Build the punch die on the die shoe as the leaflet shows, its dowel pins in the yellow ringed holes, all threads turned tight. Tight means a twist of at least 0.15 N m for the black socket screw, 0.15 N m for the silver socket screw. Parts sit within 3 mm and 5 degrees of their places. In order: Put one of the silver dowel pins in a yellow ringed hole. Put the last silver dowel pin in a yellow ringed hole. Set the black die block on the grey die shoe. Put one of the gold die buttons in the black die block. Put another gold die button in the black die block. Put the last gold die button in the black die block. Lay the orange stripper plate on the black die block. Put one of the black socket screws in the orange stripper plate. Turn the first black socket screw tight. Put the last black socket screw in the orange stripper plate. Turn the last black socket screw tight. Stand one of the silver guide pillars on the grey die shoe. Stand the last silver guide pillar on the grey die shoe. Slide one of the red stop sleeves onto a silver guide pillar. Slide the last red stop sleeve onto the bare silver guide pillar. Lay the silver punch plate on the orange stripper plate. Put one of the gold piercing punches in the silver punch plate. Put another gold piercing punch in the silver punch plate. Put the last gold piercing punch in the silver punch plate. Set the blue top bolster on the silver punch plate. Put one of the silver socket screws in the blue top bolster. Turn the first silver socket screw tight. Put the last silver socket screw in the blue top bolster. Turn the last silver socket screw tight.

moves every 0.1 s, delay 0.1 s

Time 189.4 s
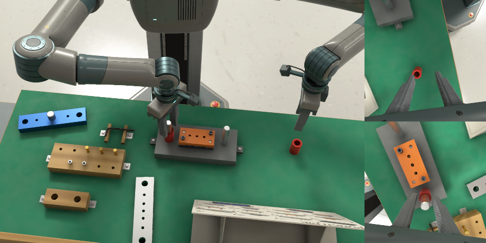C555 R488785441500600500440500420041e404709448 L590786437500600501523499597051e646717499

R493456482500509500500e497475507 L502519488
R488464465500517500535 L500510496499499500500
R483478449500522500500
R480491440500523500500
R478503436500523500500
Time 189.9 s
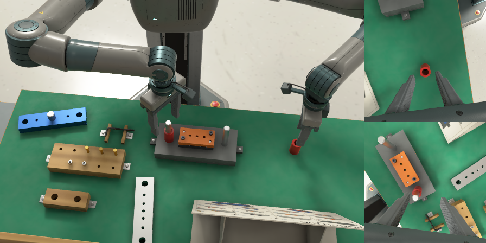C555 R484772426500600500424501435076e402702450 L590791433500600500521500598051e645719498

R478510436499524500500
R479516437499524500500
R480521438499524501500
R480527440499524501500
R481533443499524501500
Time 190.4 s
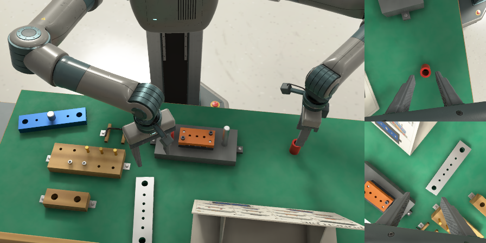C555 R475779399500600501406501465076e405709447 L590791433500600500521500598051e646719498

R482540448498524500500
R485546455498523500500
R489545468498520500500
R493540480498516500500
R497527492498510500500
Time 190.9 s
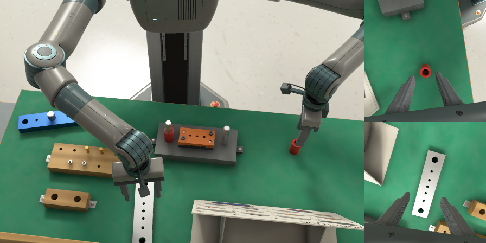C555 R469796382500600501400500496076e411720444 L590791433500600500521500598051e646719498

hold
R499503500
R499500501
Re505498499
hold
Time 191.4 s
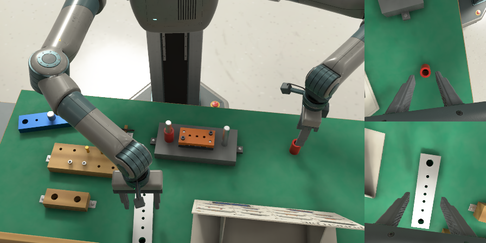C555 R469800381500600500400500501076e411722444 L590791433500600500521500598051e646719498

hold
R499498501500500500500
hold
L499507501
L500523501
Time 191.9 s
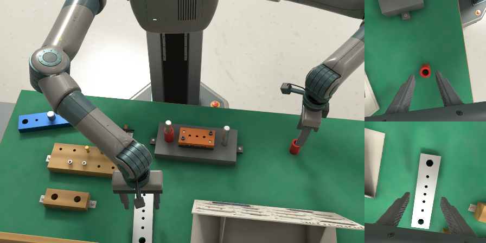C555 R469800381500600500400500501076e412721444 L590792433500600500521500598051e646719498

L500533502
L500533501
L499526501
L499522501
L499516501
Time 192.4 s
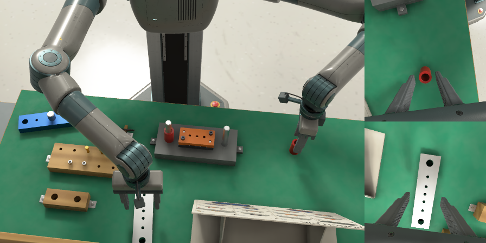C555 R469800381500600500400500501076e412721444 L590804433500600500521500598051e646724497

L499510501
hold
hold
L499499501500500500460
L499498501500500500460
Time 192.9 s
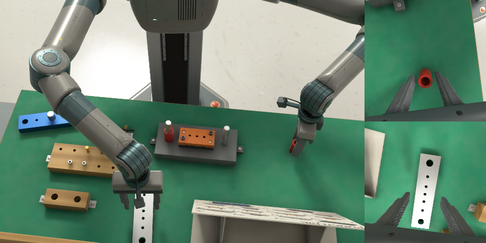C555 R469800381500600500400500501076e412721444 L590807433500600500521500598049e646725497

L499498501500500500460
L499498501500500500490
L499498501500500500490
L499499501500500500490
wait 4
L499488501
L498476501e498489498
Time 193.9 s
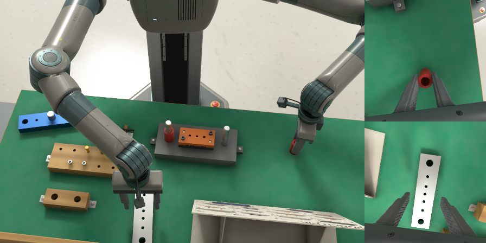C555 R469800381500600500400500501076e412721444 L590807433500600500521500598031e646725497

L494459501499501499500e497481498
L488448501
L478444502500502500500
R499499501 L469445502500502500500
L460451502501502500500
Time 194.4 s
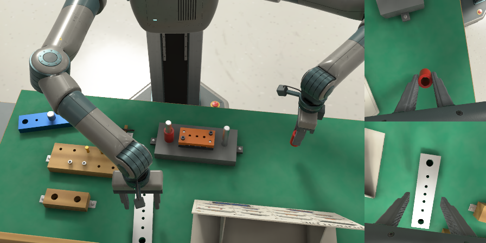C555 R469800381500600500400500501076e412721444 L584787434500600500523500597031e644717495

L454455502500502500500
L449461503500502500500e473475469
L445465503500502500500e470474468
L442471503500502500500e466475466
L441475503500502500500e463479465
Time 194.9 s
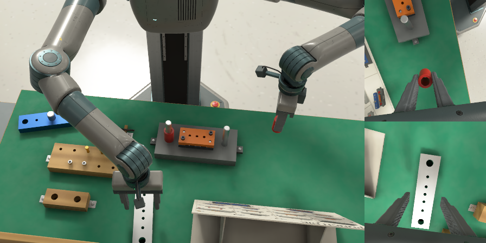C555 R469800381500600500400500501076e412721444 L566772434501600500525500597031e633706483

L439480503500502500500e461481465
L438486504500502501500e459484466
L439498504500502501500e458490466
L444509503500502501500e460497468
L460518502500502500500
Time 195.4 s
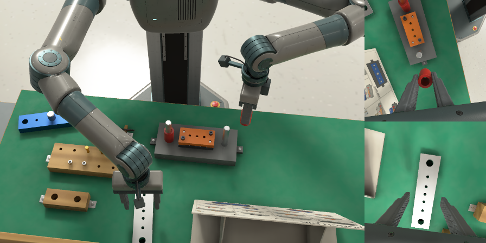C555 R469800381500600500400500501076e412721444 L541767435501600500528500596031e616699469

L478521502
L492516502
hold
hold
hold
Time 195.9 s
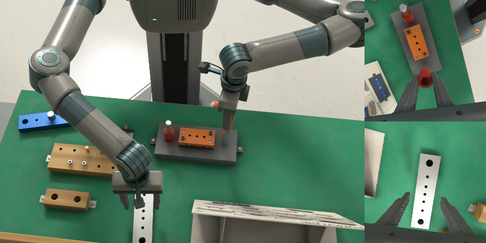C555 R469800381500600500400500501076e412721444 L533773436500600500529500596031e612702465

hold
L499500501
L500503501
L500505501
L500506501
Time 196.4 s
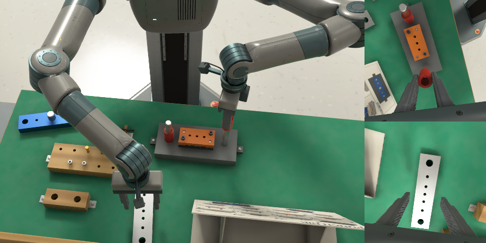C555 R469800381500600500400500501076e412721444 L533774436501600500529500596031e612702465

L500506501
L500506501
L500505501
hold
hold
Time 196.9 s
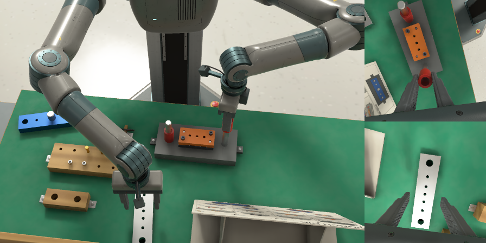C555 R469800381500600500400500501076e412721444 L533777436501600500529500596031e612704465

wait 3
L499499502
hold
L500499502
hold
hold
L499509501
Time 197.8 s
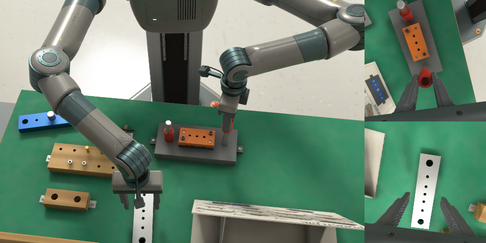C555 R469800381500600500400500501076e412721444 L533777436501600500529500596031e612704465

L499519501
L499527501
L500528501
L500529502
L500529501e500516496
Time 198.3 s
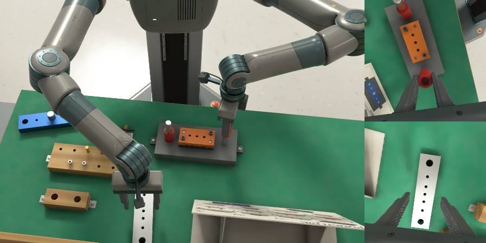C555 R469800381500600500400500501076e412721444 L533786436501600500529500596031e612710463

L500529502e499515496
L500528501
L499523501
L499516501
L499508501
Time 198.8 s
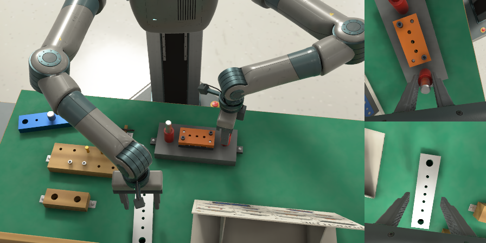C555 R469800381500600500400500501076e412721444 L533798436500600500529500596031e612716462

hold
hold
hold
R500515501 L500500501500500501510
R500530502 L500497501
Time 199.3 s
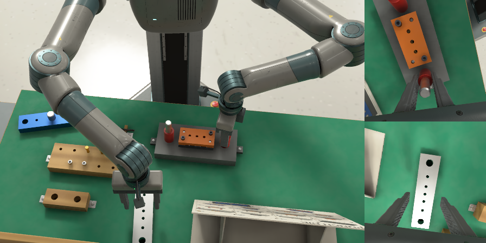C555 R469801381500600500400500501076e412721444 L533799436500600500529500596041e612716462

R500537502 L500487501500500500500
R500532502 L500475501
R500519501500500500500 L499463501
L499456502
R500502501 L500452502e500474506
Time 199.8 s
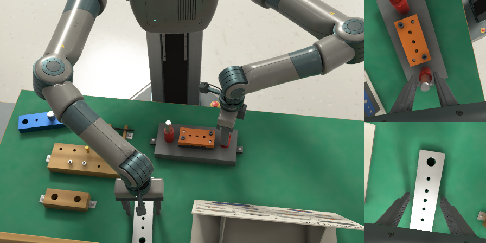C555 R469812381500600500400500501076e413728443 L533791436500600500529500596041e613711463

R499500501500500500460 L502450502e500473507
R499499501500500500460 L510448502e506474512
R499499501500500500460 L522446502e515477519
R500499501500500500490 L537451503e526483527
R500499501500500500490 L550458504e534490533
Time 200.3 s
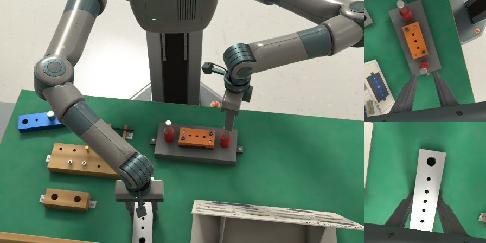C555 R469813381500600500400500501056e413728443 L538770436500600500529500596041e617700470

R500499501500500500490 L558469506e538498536
L563477506501500500500e539504538
L565484506e538509539
L566490505e536512539
L566498506e534516539
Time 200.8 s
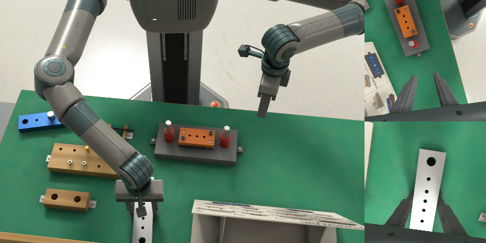C555 R469813381500600500400500501056e413728443 L565758438499600500529500596041e634701487

L564506506e530518536
L551515505
L535520504
L518517502
hold
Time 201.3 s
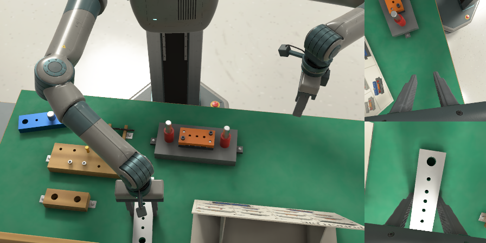C555 R469813381500600500400500501056e413728443 L585763439499600500529500596041e645709499

hold
hold
hold
R499487501500499500500
R499475501500497500500
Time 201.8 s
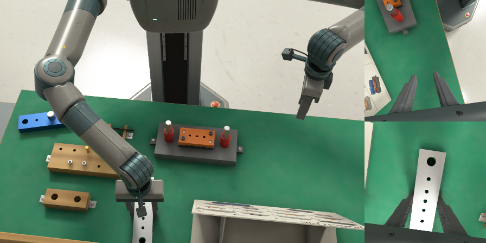C555 R469813381500600500400500501056e413728443 L586765439500600500529500596041e645709500

R500457501499491500500
R500442501499484500500
R500432503499479500500
R501432505500477500500 L499498503
R507438512500477500500
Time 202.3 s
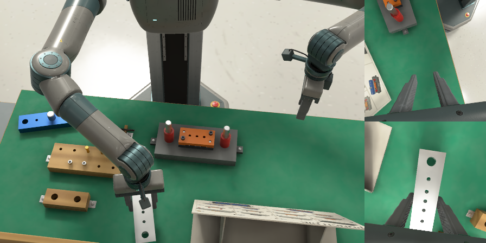C555 R470795381499600500402499481056e412717444 L586764439500600500529500596041e645709500

R513447521500477499500
R521455531499476499500
R525462538499476499500
R528468543500476500500
R528474545501477500500
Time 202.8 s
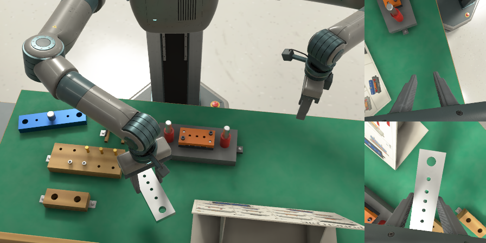C555 R477777391500600499414499448056e410708446 L586765439500600500529500596041e645709500

R530478546501477500500
R531481546500477500500
R531484547500476500500
R531486548500476500500e513492500
R531489548500476499500e515494499
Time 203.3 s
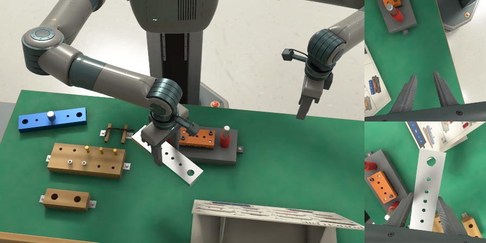C555 R490770410500600499437499422056e413703446 L586765439500600500529500596041e645709500

R532491548500477499500e517494499
R532495548501477499500e520497498
R532499548501477500500e524500497
R530507546501476500500e524505496
R527514541500477500500e523510495
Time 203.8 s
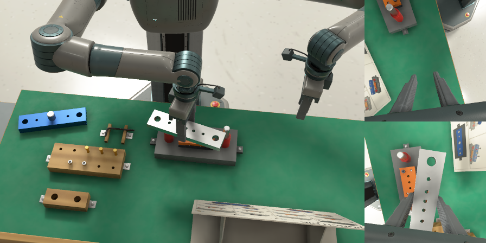C555 R506771431500600500471500404056e421702446 L586765439500600500529500596041e645709499

R518520529500483500500e517513495
R509520517500490500500e511515495
R502513507500495500500e504511497
Re502507498
Re501501500
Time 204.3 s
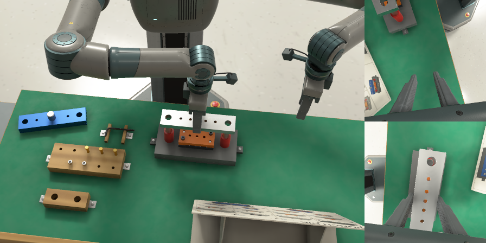C555 R511779438500600500488500401056e426707444 L586765439500600500529500596041e645709499

hold
hold
hold
R499496501
R498498501500501500500
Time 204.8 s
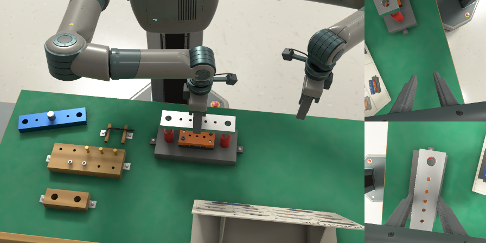C555 R511779438500600500488500401056e426707444 L586765439500600500529500596041e645709499

R498500501
R498501502
R499502502
R499502502
R499500501
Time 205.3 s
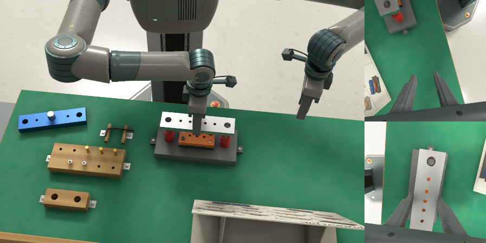C555 R511782439500600500487500401056e426709444 L586765439500600500529500596041e645709499

hold
hold
R499495502
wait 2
R499499501
R499504502e502504499
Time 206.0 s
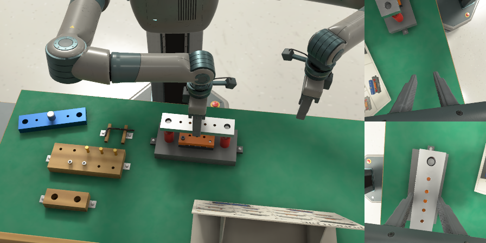C555 R510783438500600500487500401056e426710443 L586765439500600500529500596041e645709499

R499509502501500500500e504508498
R499510502e503509498
R499510501e503510498
R499510501e501507499
R499508502e502506499
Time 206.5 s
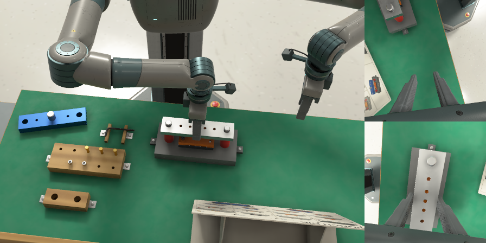C555 R511790438500600501487501401056e426713443 L586765439500600500529500596041e645709499

R499505502e502505499
R499502502e502504499
R499501501e503505499
R499500501e501501500
hold
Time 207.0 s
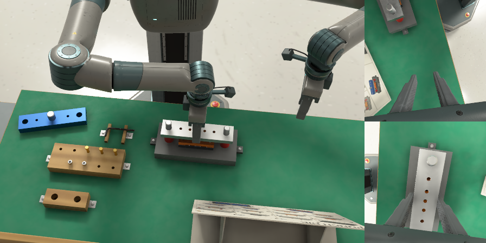C555 R511792439500600500487500401056e426715442 L586765439500600500529500596041e645709499

hold
hold
hold
R499501502500500500511
R499498502
R499488502
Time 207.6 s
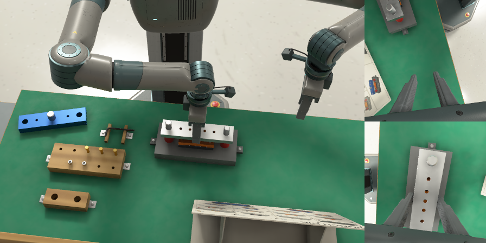C555 R511792439499600500487500401067e427714442 L586765439500600500529500596041e645709499

R499475501
R499462501
R497455501
R484454498
R469457495500500500460
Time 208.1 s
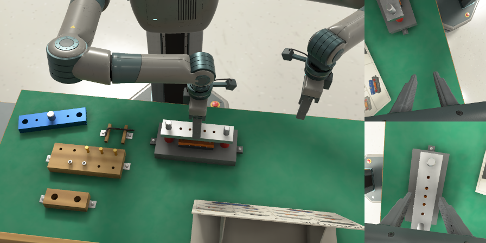C555 R510780439500600500487500401067e425706444 L586765439500600500529500596041e645709499

R451468492500500500460
R439480490500500500477
R433492490e439500513
R431499489e439504515
R432504489500500500500e440509517
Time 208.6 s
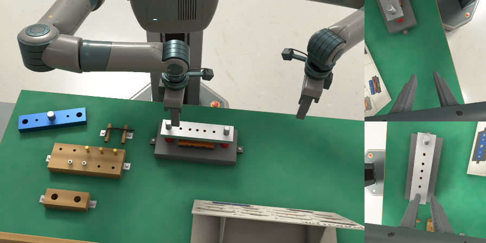C555 R486770434500600500487500401026e402703449 L586764439500600500529500596041e645709499

R432509489e442513519
R433514490e444516521
R434519489
R437526490
R443533491
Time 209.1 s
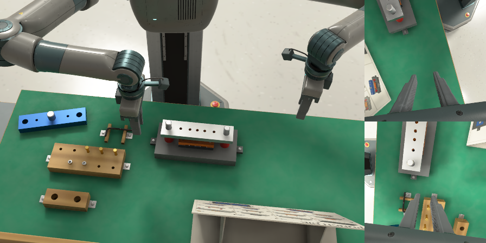C555 R461775430501600500487500401026e378710459 L586765439500600500529500596041e645709499

R457536494
R472534497
R486523499
hold
hold
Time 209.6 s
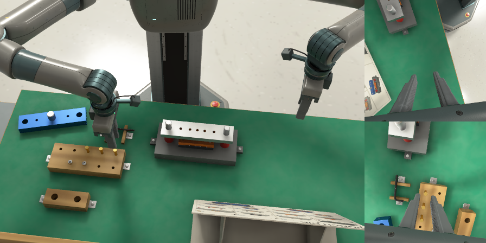C555 R446789427500600500487500401026e369718463 L586765439500600500529500596041e645709499

hold
hold
R500516500
R500531500e503516496
R500536501e503517496
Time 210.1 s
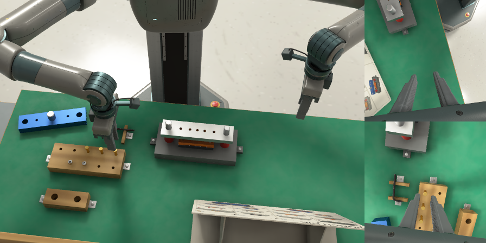C555 R446793427500600500487500401026e369721463 L586764439500600500529500596041e645709499

R500527501
R500515501
hold
hold
R499499501500500500474
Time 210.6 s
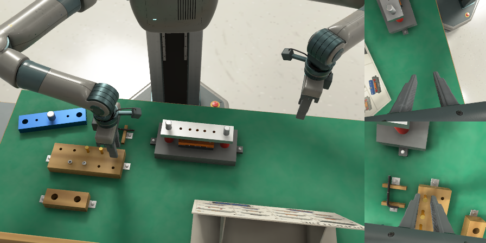C555 R446801427500600500487500401023e369724462 L586764439500600500529500596041e645709499

R499499501
hold
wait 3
R500488501
R500476501
R500463501
